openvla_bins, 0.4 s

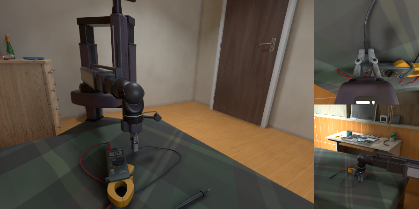R -81 154 560, 0 97 24, 48 21 -85, 8. Camera 330, 3 -96 -28

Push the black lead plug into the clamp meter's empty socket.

128 118 125 128 128 128 0
